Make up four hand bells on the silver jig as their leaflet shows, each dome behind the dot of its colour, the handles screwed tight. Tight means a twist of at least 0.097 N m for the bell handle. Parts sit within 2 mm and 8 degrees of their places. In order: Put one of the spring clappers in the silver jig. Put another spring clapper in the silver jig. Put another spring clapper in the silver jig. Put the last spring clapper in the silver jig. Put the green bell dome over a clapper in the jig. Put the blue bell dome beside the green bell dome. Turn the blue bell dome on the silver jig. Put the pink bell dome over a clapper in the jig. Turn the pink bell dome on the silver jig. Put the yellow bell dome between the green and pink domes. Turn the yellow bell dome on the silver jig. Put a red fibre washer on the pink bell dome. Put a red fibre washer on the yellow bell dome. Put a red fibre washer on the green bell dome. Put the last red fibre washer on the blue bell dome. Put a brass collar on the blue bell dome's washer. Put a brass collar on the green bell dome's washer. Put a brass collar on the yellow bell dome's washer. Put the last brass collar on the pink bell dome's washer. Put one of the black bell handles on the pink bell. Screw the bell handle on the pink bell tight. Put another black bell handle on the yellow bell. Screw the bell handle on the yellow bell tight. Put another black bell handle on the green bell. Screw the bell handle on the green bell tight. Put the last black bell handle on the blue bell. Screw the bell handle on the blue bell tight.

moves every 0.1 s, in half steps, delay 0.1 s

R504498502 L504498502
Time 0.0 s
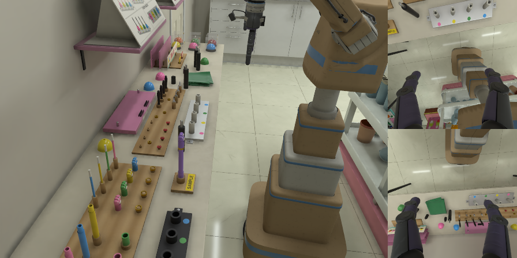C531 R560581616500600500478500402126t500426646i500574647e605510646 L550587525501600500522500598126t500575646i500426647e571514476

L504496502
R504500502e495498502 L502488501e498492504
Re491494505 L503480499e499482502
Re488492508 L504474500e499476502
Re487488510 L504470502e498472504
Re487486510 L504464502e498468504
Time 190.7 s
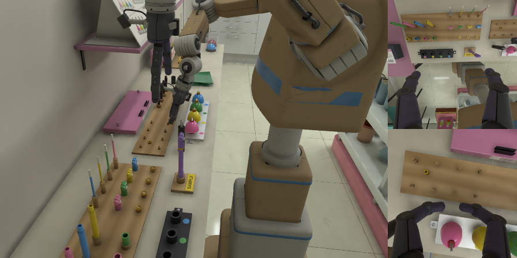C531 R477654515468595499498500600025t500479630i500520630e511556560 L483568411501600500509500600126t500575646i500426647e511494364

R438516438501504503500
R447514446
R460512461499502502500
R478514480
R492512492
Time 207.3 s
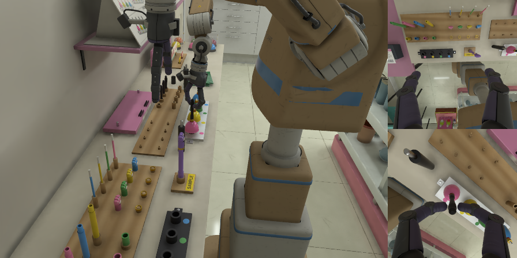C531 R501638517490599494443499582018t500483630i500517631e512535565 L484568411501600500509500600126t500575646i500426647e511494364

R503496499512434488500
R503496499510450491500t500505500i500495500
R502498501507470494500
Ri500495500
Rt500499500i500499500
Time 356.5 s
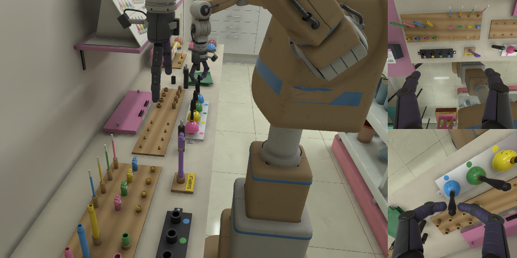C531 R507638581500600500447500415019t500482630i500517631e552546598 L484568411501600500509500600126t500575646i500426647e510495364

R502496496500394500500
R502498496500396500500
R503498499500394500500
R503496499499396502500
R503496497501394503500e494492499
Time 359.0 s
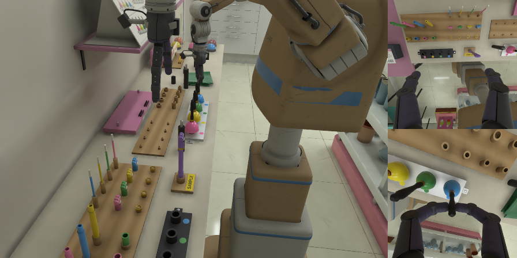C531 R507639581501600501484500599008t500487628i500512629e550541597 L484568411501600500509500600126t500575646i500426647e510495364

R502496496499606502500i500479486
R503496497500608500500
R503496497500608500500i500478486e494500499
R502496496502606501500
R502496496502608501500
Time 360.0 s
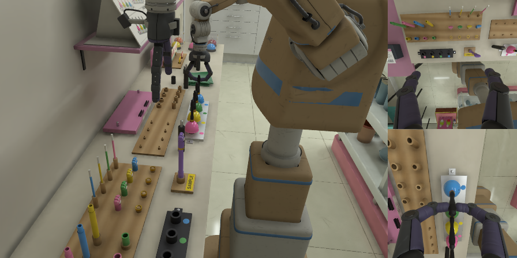C531 R507639581501600500597499476008t500488629i500512630e551544598 L484568411501600500509500600126t500575646i500426647e510495364

R501496498500608500500
R501496498502606501500
R501496498502608501500
R502496496500608500500
R503498497500608500500e498502499
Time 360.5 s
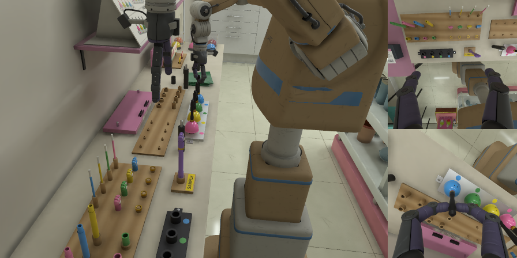C531 R507639581500600500530500405008t500488629i500512630e552545598 L484568411501600500509500600126t500575646i500426647e510495364

R503498499500610500500
R501496498500608500500
R501496498500608500500
R501496498500608500500
R503496499500606500500e498500499
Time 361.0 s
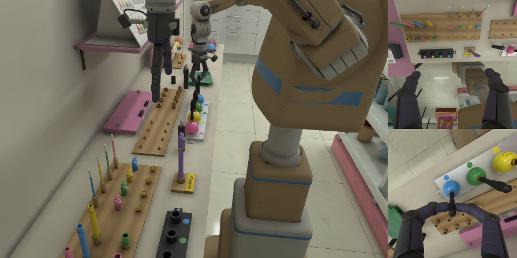C531 R507639581500600500433500426008t500488629i500512630e552546598 L484568411501600500509500600126t500575646i500426647e510495364

R503496499500608500500
R503496499500608500500
R503496499500610500500
R503496499500608500500
R503496499500610500500e496502498
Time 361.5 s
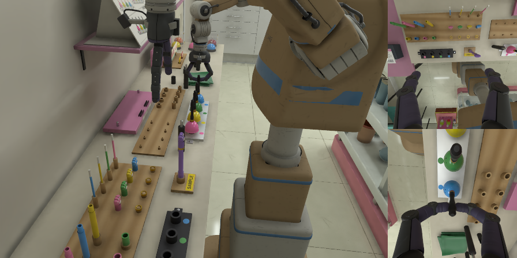C531 R507639581500600500400500508008t500488629i500512630e553547598 L484568411501600500509500600126t500575646i500426647e510495364

R503496497500602500500
R502496496500564500500
R502496496500522500500
hold
hold
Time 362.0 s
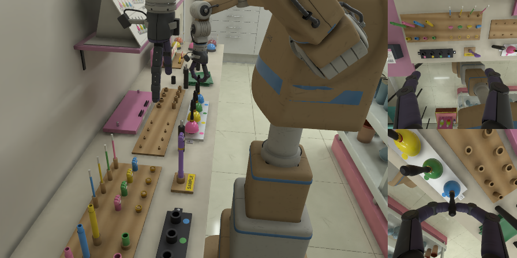C531 R507639581500600500436500577008t500488629i500512630e553547598 L484568411501600500509500600126t500575646i500426647e510494364

Rt500511494i500483489
Rt500504498i500493497
Rt500499500i500501500
R503496499t500497500i500503500
Rt500495500i500504500
Rt500493500i500507500
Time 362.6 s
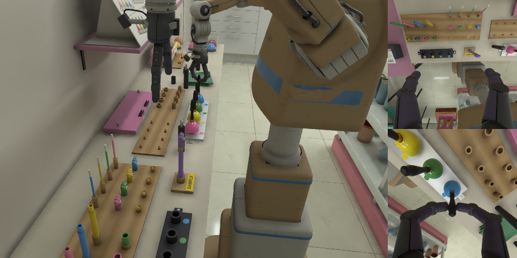C531 R507638581500600500436500577013t500485629i500514630e553547598 L484568411501600500509500600126t500575646i500426647e510494364

hold
Rt500498500i500504500
Ri500501500
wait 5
R502492496
R502482496
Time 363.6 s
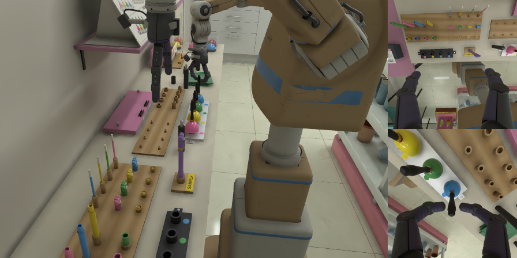C531 R507639581500600500436500577024t500480629i500520630e553547598 L484568411501600500509500600126t500575646i500426647e510494364

R503470497
R504460495502492501500
R504458491501478498500t500494500i500506500e497476501
R505462483501450498500t500486503i500518508e494470499
R509468475500426500500t500483508e492470499 Le499502502
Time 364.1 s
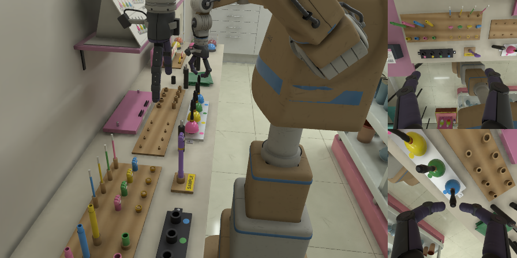C531 R507631580500600500430500572026t500478630i500521630e554544599 L484568411501600500509500600126t500575646i500426647e510495364

R509470474500414500500e491466496 Le496500505
R511470474501414498500e492468499
R510470476501414498500t500499501e491474496
R508470477500412500500e492474494
R508468477500414500500
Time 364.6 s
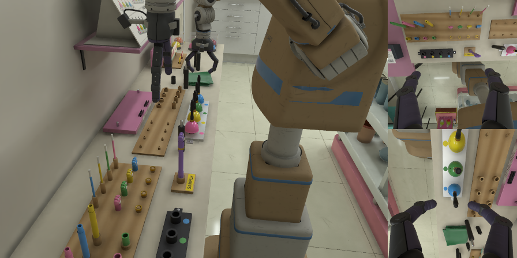C531 R509623574499600501400499502060t500462638i500538638e553536598 L484568411501600500509500600126t500575646i500426647e510495364

R510468478500414500500t500499500e495480496
R510470476501414498500e490476493
R509470475501414498500e488478493
R509472474501412498500e491484496
R510476472500418500500e490486493
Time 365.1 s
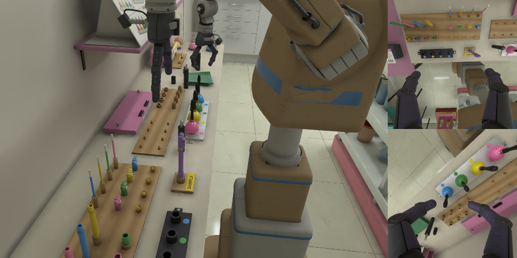C531 R511615568499600500432500427060t500461638i500538638e552530597 L484568411501600500509500600126t500575646i500426647e510495364

R510480476500432500500e493480495
R508484482500448500500e491480492
R505490489500472500500
hold
hold
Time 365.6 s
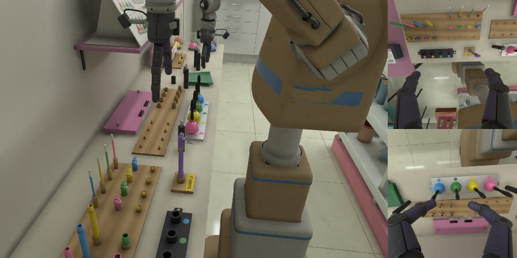C531 R513611563499600500481500402060t500461638i500538638e551526596 L484568411501600500509500600126t500575646i500426647e510495364

hold
R503498497500500500500
hold
hold
hold
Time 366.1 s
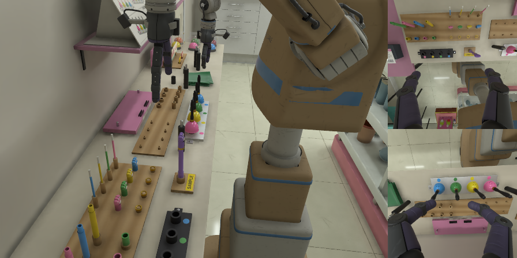C531 R513611563499600500481500402060t500461638i500538638e551526596 L484568411501600500509500600126t500575646i500426647e510495364

hold
hold
